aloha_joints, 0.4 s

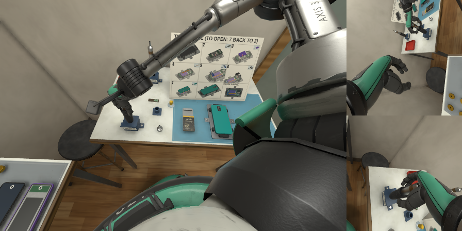R joints 122 37 -127 128 51 -54 90, 430 -51 930, 1 -1 -100, 95 30 1, 42, tips 15 19 124, 24 76 125, 6 76 125, -10 41 65, -22 40 58. L joints 53 87 -27 114 111 -68 -58, 458 311 1115, 41 9 -91, -24 97 -1, 32, tips 15 -23 124, 24 -70 125, 6 -71 125, -10 -40 66, -21 -39 59. Torso joints 268. Base. Head -32 51. Camera 106 -40 1309, 45 -33 -83, -53 -85 5
[0.924, 1.517, -0.474, 1.993, 1.944, -1.181, -1.009, 0.34, 0.015, -0.023, 0.124, 0.024, -0.070, 0.125, 0.006, -0.071, 0.125, -0.010, -0.040, 0.066, -0.021, -0.039, 0.059, 2.121, 0.648, -2.217, 2.238, 0.883, -0.946, 1.569, 0.44, 0.015, 0.019, 0.124, 0.024, 0.076, 0.125, 0.006, 0.076, 0.125, -0.010, 0.041, 0.065, -0.022, 0.040, 0.058, 0.268, 0.000, 0.000, 0.000, -0.557, 0.891]

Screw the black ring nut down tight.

[0.926, 1.516, -0.473, 1.994, 1.942, -1.184, -1.007, 0.34, 0.015, -0.023, 0.124, 0.024, -0.071, 0.125, 0.006, -0.071, 0.125, -0.010, -0.041, 0.065, -0.021, -0.039, 0.059, 2.208, 0.725, -2.348, 2.137, 1.284, -0.461, 0.640, 0.44, 0.016, 0.019, 0.124, 0.024, 0.076, 0.125, 0.006, 0.077, 0.125, -0.010, 0.040, 0.066, -0.021, 0.040, 0.060, 0.267, 0.000, 0.000, 0.000, -0.557, 0.890]
